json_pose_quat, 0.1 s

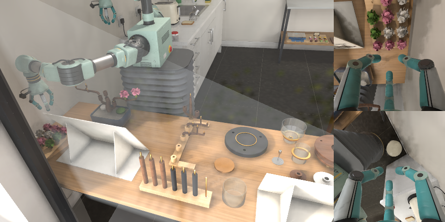R 364 -153 1181, 0 0 -100, 40 -92 0, 33, tips 0 -24 146, 21 12 146, -21 12 146. L 453 501 930, -1 -1 -100, 92 39 -1, 46, tips 0 32 147, 26 -15 147, -27 -15 147. Base. Camera -495 1322 1577, 27 -78 -57, -96 -28 -8
{"right": {"position": [0.364, -0.153, 1.181], "rotation": [0.002, -0.979, -0.202, 0.000], "gripper": 0.033, "thumb": [0.000, -0.024, 0.146], "index": [0.021, 0.012, 0.146], "middle": [-0.021, 0.012, 0.146]}, "left": {"position": [0.453, 0.501, 0.930], "rotation": [0.002, -0.552, -0.834, 0.005], "gripper": 0.046, "thumb": [0.000, 0.032, 0.147], "index": [0.026, -0.015, 0.147], "middle": [-0.027, -0.015, 0.147]}, "base": [0.000, 0.000, 0.000]}

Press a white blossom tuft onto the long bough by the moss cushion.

{"right": {"rotation": [0.003, -0.979, -0.202, 0.000], "middle": [-0.022, 0.012, 0.146]}, "left": {"position": [0.483, 0.555, 0.904], "rotation": [-0.001, -0.639, -0.769, 0.000], "gripper": 0.047, "index": [0.027, -0.016, 0.147], "middle": [-0.027, -0.016, 0.147]}}
